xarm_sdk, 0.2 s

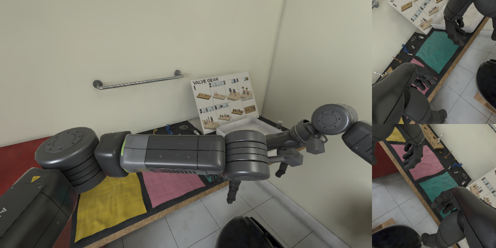R 587 -167 127, 0 0 -100, 50 86 0, 55, tips 15 12 125, 21 82 126, 4 82 125, -12 83 122, -27 84 109. L 496 -41 126, 0 0 -100, -98 -21 0, 56, tips 15 -11 124, 21 -82 125, 4 -82 125, -12 -83 121, -28 -84 109. Base. Head 8 20. Camera 159 10 502, 87 14 -48, 15 -99 -2
right.set_servo_cartesian([586.5, -166.9, 126.7, 179.8, 0.1, 149.8])
right.set_gripper_position(487)
right.move_thumb(15.2, 11.9, 124.7)
right.move_index(20.6, 82.3, 125.8)
right.move_middle(4.2, 81.6, 125.4)
right.move_ring(-12.2, 83.0, 121.6)
right.move_little(-27.4, 84.5, 109.2)
left.set_servo_cartesian([495.9, -40.9, 126.3, -179.7, 0.1, -77.9])
left.set_gripper_position(493)
left.move_thumb(15.3, -11.3, 124.1)
left.move_index(20.7, -82.0, 125.0)
left.move_middle(4.3, -82.0, 125.3)
left.move_ring(-12.1, -82.6, 121.5)
left.move_little(-27.6, -84.2, 109.2)
base.move(0.0, 0.0, 0.0)
head.move(8.5, 20.1)

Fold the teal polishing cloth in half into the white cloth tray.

right.set_servo_cartesian([590.2, -165.9, 124.4, 180.1, -0.1, 149.8])
right.set_gripper_position(490)
right.move_thumb(15.3, 12.0, 124.5)
right.move_index(20.7, 82.6, 125.6)
right.move_middle(4.2, 81.8, 125.5)
right.move_ring(-12.2, 82.8, 121.6)
right.move_little(-27.6, 85.4, 109.1)
left.set_servo_cartesian([499.5, -39.9, 124.3, -180.0, 0.1, -77.9])
left.set_gripper_position(498)
left.move_thumb(15.3, -11.6, 124.6)
left.move_index(20.7, -81.9, 125.0)
left.move_middle(4.3, -81.9, 124.8)
left.move_ring(-12.2, -82.4, 121.5)
left.move_little(-27.6, -84.8, 109.2)
base.move(37.9, 15.7, 0.0)
